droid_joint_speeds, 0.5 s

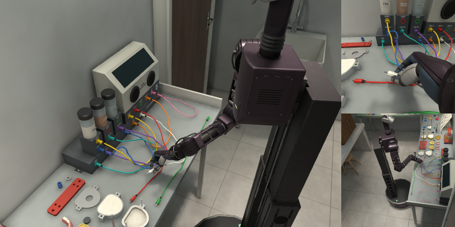R joints -3 10 -43 96 -37 -58 118, 414 -13 73, 43 44 -79, 68 -73 -4, 2, tips 14 29 105, 13 50 105, 6 37 53, -8 35 47, -18 34 43. Torso joints 902. Base. Camera 278 785 1012, 6 -78 -62, -100 -8 0

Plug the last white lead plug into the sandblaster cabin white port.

[-0.04, 0.35, 0.39, 0.60, 0.59, -0.42, -0.16, 0.99, 0.002, 0.014, -0.009, 0.004, -0.015, -0.010, 0.000, 0.000, 0.000, -0.002, 0.003, -0.003, -0.001, 0.003, -0.001, 0.002, 0.000, 0.000, 0.000]
